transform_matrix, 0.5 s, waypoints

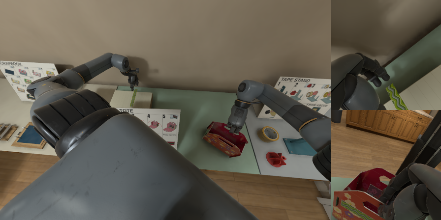R 499 -109 176, 2 -25 -97, -99 -11 1, 0, tips 17 42 122, 24 55 123, 6 54 123, -14 43 56. L 382 579 121, -31 -22 -92, -75 -53 38, 66, tips 16 -5 123, 27 -88 125, 6 -88 124, -13 -40 66. Base. Head 40 60. Camera 102 43 740, 38 32 -87, 64 -77 0
right matrix: 0.109 -0.994 0.018 0.499 -0.962 -0.110 -0.251 -0.109 0.252 0.010 -0.968 0.176; gripper: 0.000; thumb: 0.017 0.042 0.122; index: 0.024 0.055 0.123; middle: 0.006 0.054 0.123; ring: -0.014 0.043 0.056
left matrix: 0.578 -0.753 -0.315 0.382 -0.816 -0.535 -0.218 0.579 -0.004 0.383 -0.924 0.121; gripper: 0.066; thumb: 0.016 -0.005 0.123; index: 0.027 -0.088 0.125; middle: 0.006 -0.088 0.124; ring: -0.013 -0.040 0.066
base: 0.000 0.000 0.000
head: 0.698 1.048

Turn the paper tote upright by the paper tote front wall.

right matrix: 0.110 -0.994 0.022 0.501 -0.961 -0.112 -0.251 -0.110 0.252 0.007 -0.968 0.175; gripper: 0.003; thumb: 0.017 0.039 0.122; index: 0.024 0.060 0.124; middle: 0.006 0.058 0.123; ring: -0.013 0.043 0.056
left gripper: 0.067; thumb: 0.016 -0.006 0.123; middle: 0.006 -0.089 0.124
head: 0.697 1.048
